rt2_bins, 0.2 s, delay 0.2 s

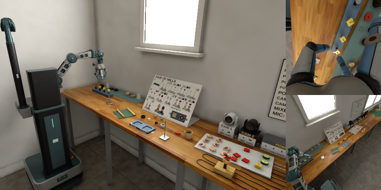R -39 -613 1073, 0 -1 -100, -41 -91 1, 39, tips 0 -29 158, 124 0 138, 0 29 158, -124 0 139. Base. Camera -1784 415 1558, 68 -66 -33, -69 -72 2

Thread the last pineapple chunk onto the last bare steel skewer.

0 119 131 134 128 129 131 194 128 128 128 128 128 128 128 128 128 128 128 128 128 128 128
